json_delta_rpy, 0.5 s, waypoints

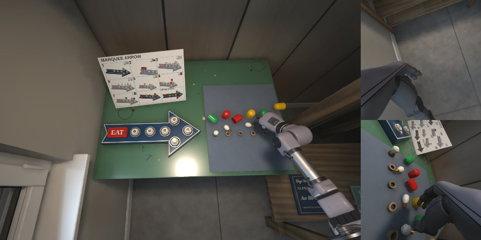R 388 -507 898, 19 -33 -93, 87 49 0, 36, tips 15 21 124, 23 73 126, 5 72 125, -11 40 66, -27 38 59. L -168 256 660, -79 -9 -61, -61 -3 79, 96, tips 15 12 123, 26 -105 124, 5 -106 125, -16 -106 122, -40 -102 103. Base. Camera 214 -15 1733, 35 -10 -93, -27 -96 0

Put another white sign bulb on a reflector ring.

{"right": {"position": {"x": -6.5, "y": -35.3, "z": -31.4}, "rotation": {"roll": -9.6, "pitch": -5.3, "yaw": 13.1}, "thumb": {"thumb_x": 0.1, "thumb_y": -0.1, "thumb_z": 0.0}, "index": {"index_x": -0.1, "index_y": 0.1, "index_z": 0.0}, "ring": {"ring_x": -0.2, "ring_y": 0.0, "ring_z": 0.1}, "little": {"little_x": -0.3, "little_y": 0.0, "little_z": -0.5}}, "left": {"position": {"x": 0.1, "y": -0.2, "z": 0.0}, "rotation": {"roll": 0.0, "pitch": 0.0, "yaw": -0.2}, "thumb": {"thumb_x": 0.0, "thumb_y": -0.1, "thumb_z": 0.0}, "index": {"index_x": 0.0, "index_y": 0.1, "index_z": 0.0}, "middle": {"middle_x": 0.0, "middle_y": 0.1, "middle_z": 0.0}}, "base": {"forward": -0.1, "left": 0.1, "turn_left": 0.0}}
